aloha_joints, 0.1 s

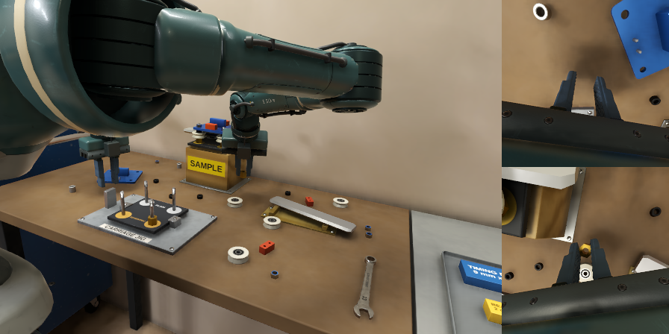R joints 85 40 -101 98 -112 58 42, 539 -139 78, 36 16 -92, 40 -91 0, 16. L joints 85 47 -110 117 -104 71 -33, 378 181 35, 0 0 -100, 97 -26 0, 27. Torso joints 414. Base. Camera -208 -482 365, 87 38 -32, 41 -91 6
[1.490, 0.824, -1.912, 2.034, -1.807, 1.241, -0.571, 0.24, 1.479, 0.698, -1.764, 1.716, -1.956, 1.011, 0.732, 0.15, 0.414, 0.000, 0.000, 0.000]

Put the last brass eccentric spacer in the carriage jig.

[1.489, 0.824, -1.912, 2.034, -1.808, 1.241, -0.570, 0.24, 1.486, 0.719, -1.767, 1.842, -1.947, 1.016, 0.657, 0.00, 0.414, 0.000, 0.000, 0.000]
